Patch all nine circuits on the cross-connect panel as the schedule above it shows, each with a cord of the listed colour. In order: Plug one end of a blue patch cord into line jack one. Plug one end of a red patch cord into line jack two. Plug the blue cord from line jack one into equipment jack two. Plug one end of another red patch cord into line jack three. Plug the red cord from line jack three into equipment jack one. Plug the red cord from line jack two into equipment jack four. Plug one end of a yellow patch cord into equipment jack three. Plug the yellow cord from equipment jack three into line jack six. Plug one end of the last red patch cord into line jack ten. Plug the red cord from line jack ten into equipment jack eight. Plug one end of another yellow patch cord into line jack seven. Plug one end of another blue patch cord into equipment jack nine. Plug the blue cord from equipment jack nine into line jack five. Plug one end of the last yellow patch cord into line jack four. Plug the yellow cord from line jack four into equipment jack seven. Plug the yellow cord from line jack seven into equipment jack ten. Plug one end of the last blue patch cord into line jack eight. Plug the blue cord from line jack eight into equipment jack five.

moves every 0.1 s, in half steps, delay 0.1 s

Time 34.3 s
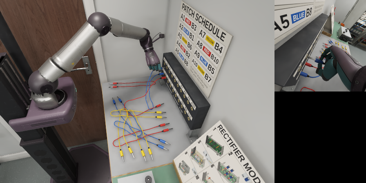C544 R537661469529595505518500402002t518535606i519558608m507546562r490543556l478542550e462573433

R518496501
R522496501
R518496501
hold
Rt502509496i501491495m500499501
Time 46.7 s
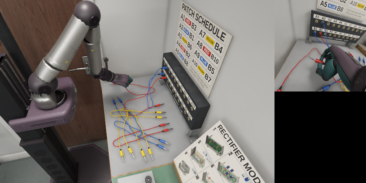C544 R486682462522589539597484481002t518535606i519557607m507545562r490543556l478542551e456558420

R524482473511574521500
R526482473515574521500
R528482472517572519500
R532482472517572517500t502515492i503487493
R536482470517572515500t501510495i502491496
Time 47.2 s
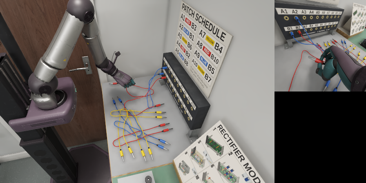C544 R492678457529589534575501434002t518535606i519557607m507545562r490543556l478542551e451554419

R540486472517572511500t501507496i501493497
R544490475516570509500
R543494479512562505500
R543498485508552502500
R547502493504536500500
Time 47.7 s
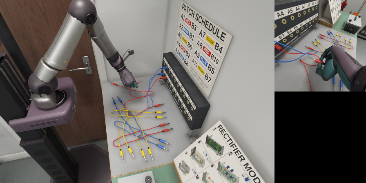C544 R502676452538588528534514407002t519534606i518557608m507545562r490543556l478542551e453555417

R554510501502522500500
R576512508
R599516516
R615514521500502500500
R619514523
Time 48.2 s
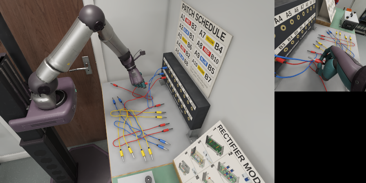C544 R517679453541588523522515404002t519534606i518557608m507545562r490543556l478542551e460561418

R605510518t500509496i502491495
R585508513t500511495i502488493
R556504507t501513494i503487492
R530500504t501509496i502491495
Rt501508497
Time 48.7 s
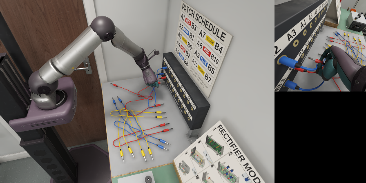C544 R536681457541588523521515403002t518534606i518557608m507545562r490543556l478542551e468572419

hold
Rt500508496
hold
hold
R504500498
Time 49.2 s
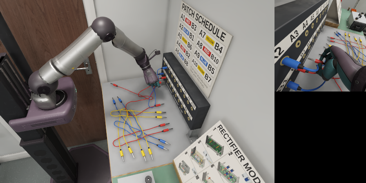C544 R537681458541588523521515404002t517534606i519557608m507545562r490543556l478542551e469573419

R510500501502502502500
R514502501
R516502501500504502500
R514500499
R514498501
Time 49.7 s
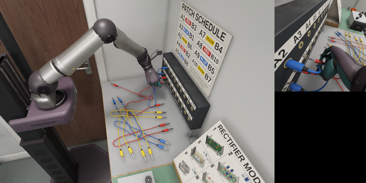C544 R539682458541589523520516403002t517534606i519557608m507545562r490543556l478542551e470575419

R514496501
R514496501
R520494501
R522494503
R518494503
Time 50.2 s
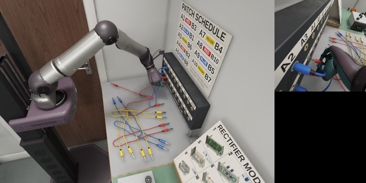C544 R543681459541589522519515403002t518534606i519557608m507545562r490543556l478542551e471577420

hold
Rt502510495i502490494
Rt502512494i502488493
Rt502513493i502486492
Rt502516491i502484490
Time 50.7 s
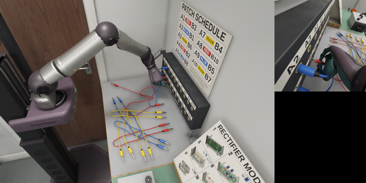C544 R544681459541589522519515403002t517534606i520557609m507545562r490543556l478542551e472578420

Rt502517491
Rt503517490i503483489
hold
Rt503517490
hold
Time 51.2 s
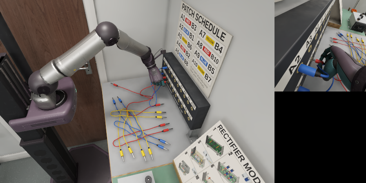C544 R544681459541589522519515403002t517535606i519557609m507545562r490543556l478542551e472578420

hold
hold
hold
hold
hold
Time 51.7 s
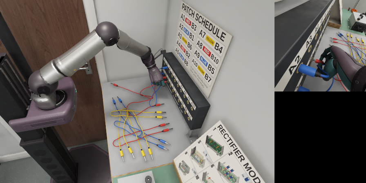C544 R544681459541589522519515403002t517535606i519557609m507545562r490543556l478542551e472578420

hold
hold
hold
hold
hold
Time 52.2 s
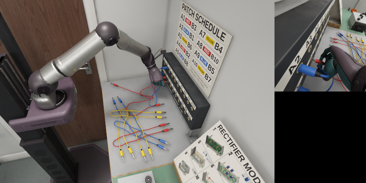C544 R544681459541589522519515403002t517535606i519557609m507545562r490543556l478542551e472578420

hold
hold
hold
hold
R502498498t503520488i504480486
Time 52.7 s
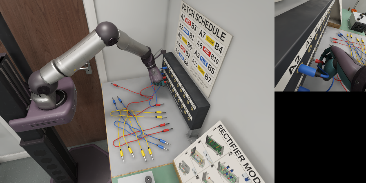C544 R544681459541589522519515403002t517535606i519557609m507545562r490543556l478542551e472578420

R506498500t505528480i506474478r500500501
R512496501t505529479i506473477
R520496503
R524496503i507472476r499500500
R528494504
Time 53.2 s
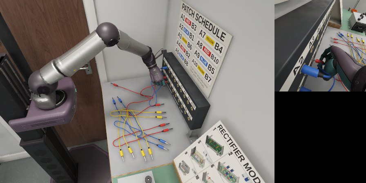C544 R546681460541589522519515403001t516536606i518558609m507545562r490543556l478542551e472579420

R532494506
R534494506
R526494506
hold
R510496499
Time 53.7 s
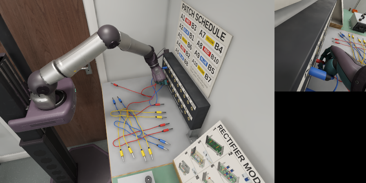C544 R549680461541589522519515403000t514537605i518559609m507545562r489543556l478542551e473582421

R500498496502500496500
R496500494502500494500
R492500494
hold
hold
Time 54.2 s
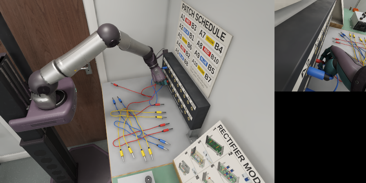C544 R549680461543587523520516403000t515537606i518559609m507545562r489543556l478542551e473580421

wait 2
Rt506525481i507473478m500500501l500500501
R498496494t504514491i504484489m500499505r501498503l500500503
Rt502500499i500499497m499501507r501498507l501498506
R496492494t502494502i500505499m499499509r500498508l501498507
R479484491t501494502i499507499m500499507
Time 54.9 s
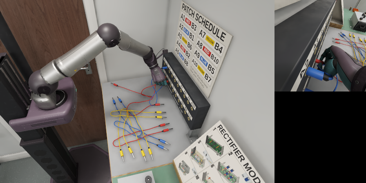C544 R549680460543587523520516403002t517535606i518559608m506545568r490541561l478540555e473580421

R453474487t501494501i499506500r500499503l500499503
R421462483t501496499i500502500r500500502
R399452480t500499499r500500501
R395452478t500501499i500499500
R403458478500500500500t500502500
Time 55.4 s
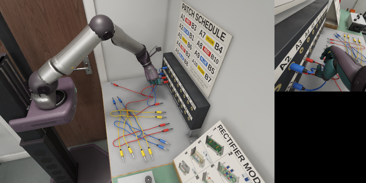C544 R536674457543587523520516403011t518528607i518564607m507544574r490540566l478539559e468570418

R421470485498490500500
R434482494498478500500
R436496506496460502500
R429508516496444502500
R424518524494430502500
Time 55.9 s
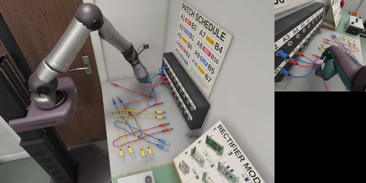C544 R520669456540587528534514407009t518530606i518564607m507544574r490540566l478539559e459559414

R424522530494422500500
R428526532494416500500
R432528534494416498500
R436530532494414498500
R438530532496416498500
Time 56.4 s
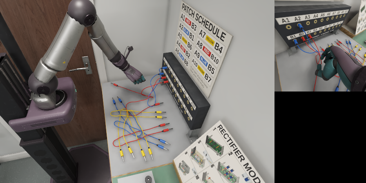C544 R505675463520589541579510440009t518530607i518564607m507544574r490540566l478539559e454554412

R438530532496416498500
R438530532496414496500
R440530535496414496500
R442530535498414494500
R442530537498416494500
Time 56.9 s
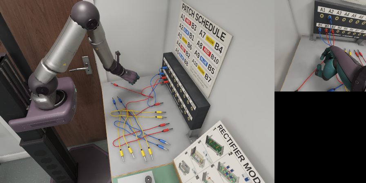C544 R491682471495590543600507496009t518530607i518564607m507544574r490540566l478539559e457555408

R442530537500416494500
R440532539500414492500
R440534541500416492500
R440538541502418492500
R440540539502424494500
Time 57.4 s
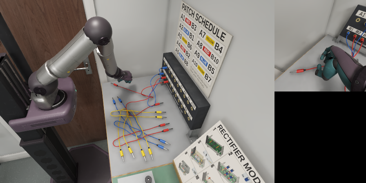C544 R478689478476591532584503554009t518530607i518564607m507544574r490540566l478539559e468566399

R448540533502436494500
R456540527502448496500
R465542522502466498500
R473542516502478498500
R483532509
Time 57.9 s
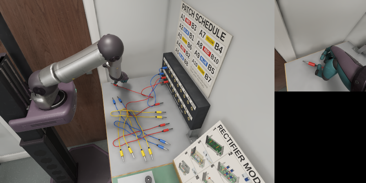C544 R468698484468592522556500583009t518530607i518564607m507544574r490540566l478539559e478580395

R490518503
hold
hold
hold
R494510502500502500500
R488520505
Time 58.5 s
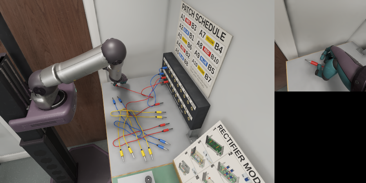C544 R466701485467592521554500584009t518530607i518564607m507544574r490540566l478539559e480585396

R481530509
R481534509500502500500
R486532507e511534517
R488528503500502500500
R492522502
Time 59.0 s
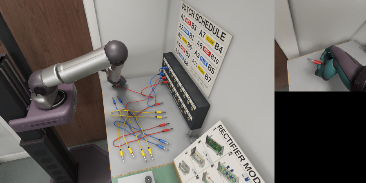C544 R463707487467592521555500584009t518530607i518564607m507544574r490540566l478539559e482590401

R496516500
R498510500
hold
R498500498
hold
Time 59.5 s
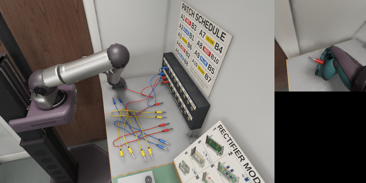C544 R463711488468592522555500583009t518530606i518564607m507544574r490540566l478539559e483594402

hold
Rt500504500i501496500
hold
Ri500495500
Rt499502500i500495500
Rt500499500i499500500
Rt500504497i501495497m500500499r500500499l501500499
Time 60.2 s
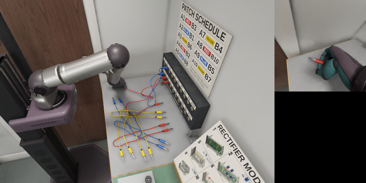C544 R462711487467592522555500583003t518533607i518559608m507544574r490540566l478539559e483593402

Rt501511493i502490493m500500497r500500497l501500497
Rt501511494
R498488498t500505498i501495498m500500497r500500497l501500497
R498466498t500504499m500500497r500500497l501501497
R506442496500508500500t500504498m500500497
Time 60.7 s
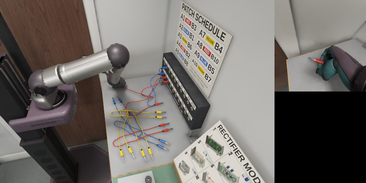C544 R463710488467592522555500583002t518534605i518558607m507544570r490540562l479539556e483593402

R518420493500524500500t501507497i501493497m500500497r500500497l500500498
R535412490498542502500m500500497r500501497l500500498
R551412487498556502500
R561418486496566504500t501508497i502492497m500500497r500501498l500501498
R567426484496572504500t501510496i502491496r500501498
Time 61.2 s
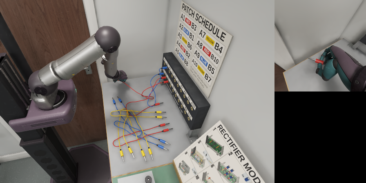C544 R469694487473592528574501568002t518534606i518558607m507544566r490541558l479540553e475576403

R569432484496574504500t501512494i502489494m500501498l500501499
R567438484498574502500t502513493i502488493r500501499l500501499
R567442486498574502500t502515492i502487492m500501499r499501499
R567446486498574502500t502516491i502485491e410444569
R565448488498574504500r500501499e412456567
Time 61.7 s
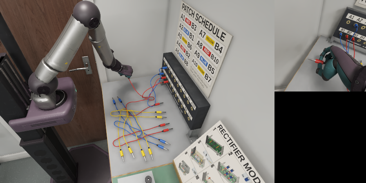C544 R484681484488592537598505521001t518535606i520557607m507545563r490542556l478541551e457557414

R565448488498574504500t503517491e424468558
R563450488500574504500e446480541
R563450488500574504500
R563452488500576506500
R563454488500576506500t502515492i503486492
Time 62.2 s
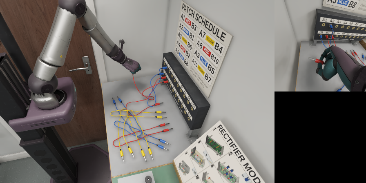C544 R499670482506592538595507468001t518535606i519557607m507545563r490543556l478541551e443550424

R561456488502574506500t502516491i503485491
R563456488502574506500
R565454488502574506500t502515492i503486492
R571456486502574504500t502510495i502490495m500500499l500501500
R571460488504572504500t502508496i502492496
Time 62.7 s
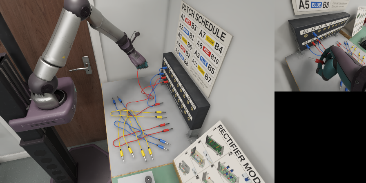C544 R514661480521592532564511424001t518535606i518557608m507545563r490543556l478541551e446553426

R571468488504566502500t502510495i502490495
R563480492504558502500t501508496i501492496
R552494493502546502500t501509495i501491495
R542510496502532500500t501509496i501492496
R532526500500518500500
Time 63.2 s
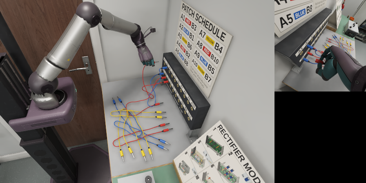C544 R528657479531592522526514405002t518535606i518557608m507545562r490543556l478542551e453562431

R522528499t501508496m500500501
R512520499
hold
hold
R498498498
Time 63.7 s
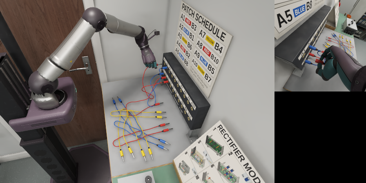C544 R532661479532593520521514403002t518534606i518557608m507545563r490543556l478542551e457569434

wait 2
R504498498500502500500
R510498501500504500500
R514498501500506500500
R516498501
R516496501500504500500
R514496501
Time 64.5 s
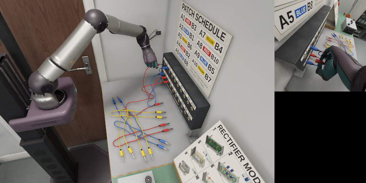C544 R534661479532593519519514403002t518534606i518557608m507545563r490543556l478542551e459571435

R514498501
R514498501
R518498501
R522496501
hold
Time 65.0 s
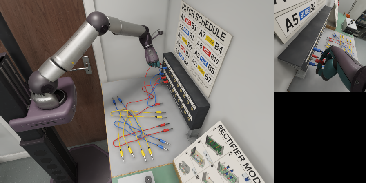C544 R537661480533593519518514403002t518534606i518557608m507545563r490543556l478542551e460574436

hold
R504496498t502510496i502491495
Rt502511495i502489494
Rt502513494i502488493
Rt503515492i503486492
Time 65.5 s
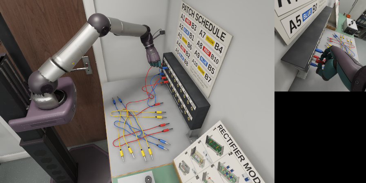C544 R539661480532593519518514403002t517535606i518557608m507545563r490543556l478542551e461575436

R504498498t504522486i505480486r499500501l501499501
R508498500t505528480i506475480
R512498501t505528479i506475479
R520496501i506474479r500500499
R522496501l500500499
R526494502
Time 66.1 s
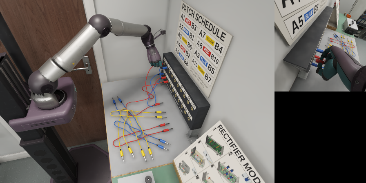C544 R541661481532593519518514403000t517536606i519558608m507545563r490543557l478541552e462577437

R534492504
R540492504
R542492504
hold
R528496500
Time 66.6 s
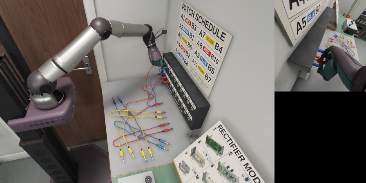C544 R542660482532593518516513402000t514538605i518559608m507545563r490543556l478541551e463581439

R506498494504498494500t508525480i507472476e494486500
R496500492504498492500
R493500490505498490500
R493502490504500492500
hold
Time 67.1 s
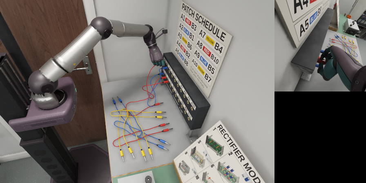C544 R545660482536592518518512402000t515538605i518559609m507545563r490543556l478541551e462580439

hold
hold
hold
R498500492504500506500
R502498492503498510500
R508498494503498510500
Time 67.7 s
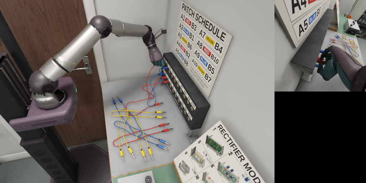C544 R544660482537591518518512402000t515538606i519559609m507545563r490543556l478541551e462579439

R514496497
R522496497
R528496500
R528496500
hold
